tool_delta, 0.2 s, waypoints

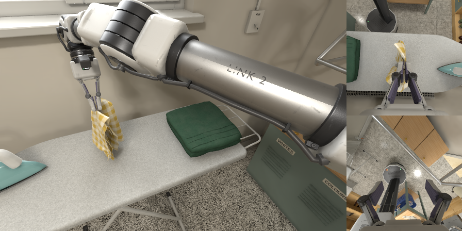R 896 131 399, 0 100 0, 94 0 -35, 96. L -220 349 448, 21 87 -46, -91 0 -41, 3. Camera 1461, 3 64 76, 100 -4 0

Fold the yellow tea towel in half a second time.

R500500500 L500501500500500500497
